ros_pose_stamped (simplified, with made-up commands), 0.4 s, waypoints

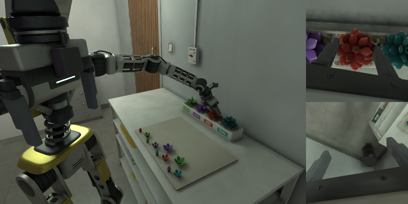R 349 -203 450, 0 0 -100, 0 100 0, 110. L 571 585 108, 43 34 -84, 62 -79 0, 67. Base. Camera 583 -373 583, -37 83 -41, 92 38 -5
right_pose: {position: {x: 0.3485, y: -0.2033, z: 0.4504}, orientation: {x: 0.000, y: 1.000, z: 0.001, w: 0.000}}
right_gripper: {position: 0.1100}
left_pose: {position: {x: 0.5707, y: 0.5849, z: 0.1077}, orientation: {x: -0.907, y: -0.313, z: -0.267, w: 0.093}}
left_gripper: {position: 0.0666}
base: {forward: 0.0000, left: 0.0000, turn_left: 0.000}

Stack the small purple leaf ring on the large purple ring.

left_pose: {position: {x: 0.5511, y: 0.5521, z: 0.1296}, orientation: {x: -0.904, y: -0.320, z: -0.266, w: 0.096}}
base: {forward: 0.0001, left: -0.0001, turn_left: 0.000}
